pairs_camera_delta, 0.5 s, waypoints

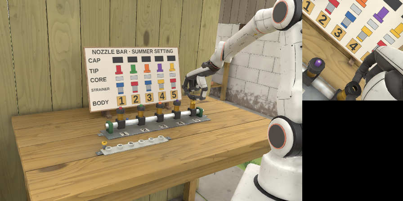R 213 -6 1323, -6 95 31, -62 -28 73, 15, tips 24 42 154, 24 92 156, 9 64 89, -15 61 79, -31 60 72. Base. Camera 467, 5 -96 -29

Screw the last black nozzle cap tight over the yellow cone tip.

position x=-1 y=+6 z=+0 grip=-15 thumb thumb_x=+1 thumb_y=+8 thumb_z=-3 index index_x=+1 index_y=-8 index_z=-3 middle middle_x=+0 middle_y=+0 middle_z=+0 ring ring_x=+0 ring_y=+1 ring_z=+0 little little_x=+1 little_y=-1 little_z=+1 | base forward=+0 left=+0 turn_left=+0.0
